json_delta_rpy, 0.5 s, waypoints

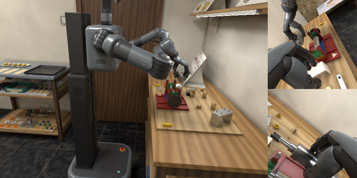R 519 39 954, 1 1 -100, 100 1 1, 33, tips 17 22 124, 26 71 124, 6 71 125, -15 72 121. L 436 270 987, 0 0 -100, -27 96 0, 30, tips 17 -23 123, 26 -70 125, 6 -70 125, -15 -70 121. Base. Camera 272 -1068 1283, -4 93 -37, 100 6 4

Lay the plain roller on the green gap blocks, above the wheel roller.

{"right": {"position": {"x": -40.9, "y": -5.2, "z": -23.7}, "rotation": {"roll": -0.3, "pitch": 0.3, "yaw": 0.0}, "grip": 0.19, "thumb": {"thumb_x": 3.1, "thumb_y": 31.0, "thumb_z": -10.1}, "index": {"index_x": -1.0, "index_y": -17.5, "index_z": -5.0}, "middle": {"middle_x": 0.0, "middle_y": -10.5, "middle_z": -3.2}, "ring": {"ring_x": 0.0, "ring_y": -4.6, "ring_z": -1.0}}, "left": {"position": {"x": -0.6, "y": -0.1, "z": -0.1}, "rotation": {"roll": 0.0, "pitch": -0.1, "yaw": 0.0}, "grip": 0.32, "thumb": {"thumb_x": 0.1, "thumb_y": -0.5, "thumb_z": 0.0}, "index": {"index_x": -0.3, "index_y": 0.2, "index_z": 0.0}, "ring": {"ring_x": 0.5, "ring_y": 0.4, "ring_z": -0.1}}}
